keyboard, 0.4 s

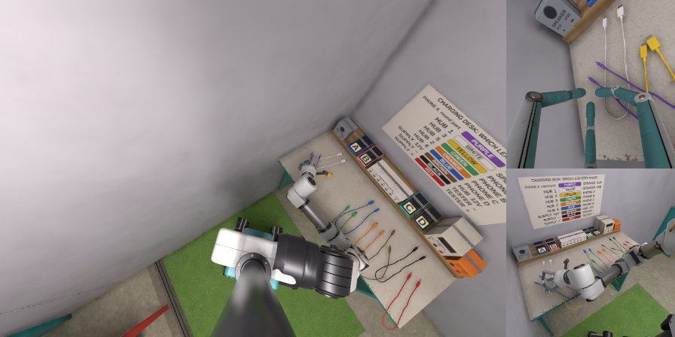R 320 1054 453, 31 66 69, -27 76 -60, 19, tips 0 -16 199, 14 8 199, -14 8 199. Base. Camera 1143, 0 93 36, 100 0 0

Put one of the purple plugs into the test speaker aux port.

> d14 f21 w30 k1 q2
